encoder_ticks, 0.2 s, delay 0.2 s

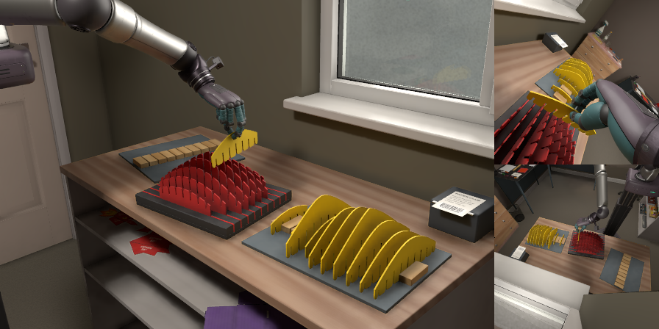R joints 71 91 64 92 43 -78 -66, 514 -353 219, 3 -13 -99, 21 -97 14, 0, tips 15 41 124, 24 54 125, 5 54 125, -10 42 56, -22 41 51. Torso joints 930. Base. Camera -291 -1329 632, 61 70 -37, 75 -67 -4
2859,3081,2781,3091,2533,1165,1302,0,15,41,124,24,54,125,5,54,125,-10,42,56,-22,41,51,930,0,0,2048

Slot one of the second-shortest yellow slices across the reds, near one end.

2844,3139,2758,2997,2510,1194,1308,0,16,53,119,22,49,123,5,47,122,-10,42,57,-22,41,51,933,0,0,2048
